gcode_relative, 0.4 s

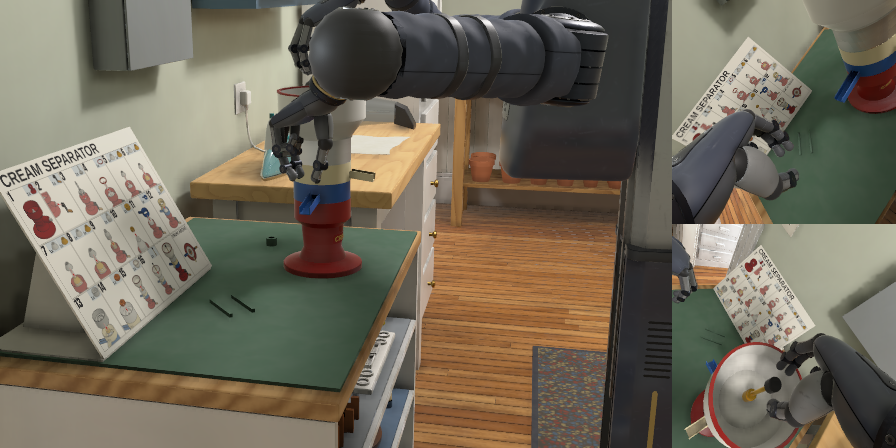R 463 -168 381, 2 1 -100, 88 47 2, 39, tips 15 20 125, 24 74 125, 7 74 125, -10 40 66, -21 39 60. L 433 109 247, 0 0 -100, -89 45 0, 23, tips 15 -28 124, 24 -66 125, 7 -66 125, -10 -40 66, -21 -38 59. Base. Camera 156 1319 517, 18 -95 -27, -98 -19 0

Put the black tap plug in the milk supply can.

T1 G91 G1 X-9.2 Y-65.0 Z5.0 A0.3 B0.2 C-1.2 S62.2
T1 M100 (thumb) 0.0 -4.3 -0.5
T1 M100 (index) 0.0 4.8 -0.4
T1 M100 (middle) 0.0 4.8 -0.4
T2 G91 G1 X0.0 Y0.0 Z0.0 A0.0 B0.0 C0.0 S23.3
